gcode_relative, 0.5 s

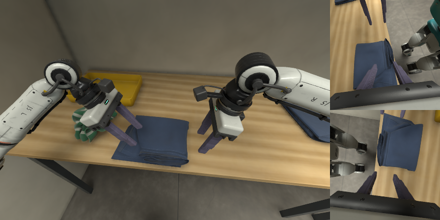R 398 -94 938, 3 17 -98, 100 -4 3, 60. L 400 137 940, 0 -50 -87, -100 4 -3, 59. Base. Head 6 45. Camera 151 8 1315, 71 7 -70, 10 -100 0

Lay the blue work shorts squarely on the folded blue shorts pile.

T2 G91 G1 X0.0 Y-0.4 Z0.4
M100 (base) 32.0 0.0 0.0
